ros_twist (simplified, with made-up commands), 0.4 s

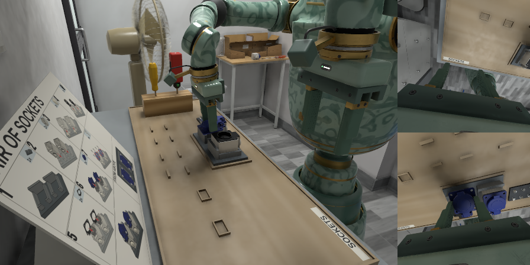R 485 28 951, -11 0 -99, 0 -100 0, 45. L 409 340 1051, 0 -1 -100, 1 -100 1, 62. Base. Camera 699 623 1236, -26 -86 -44, -95 30 -2

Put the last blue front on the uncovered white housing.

right_twist: {linear: {x: -0.026, y: 0.031, z: 0.012}, angular: {x: 0.01, y: 0.03, z: 0.00}}
right_gripper: {position: 0.036}
left_twist: {linear: {x: 0.000, y: 0.000, z: 0.000}, angular: {x: 0.00, y: 0.00, z: 0.00}}
left_gripper: {position: 0.062}
cmd_vel: {linear: {x: 0.000, y: 0.000}, angular: {z: 0.000}}
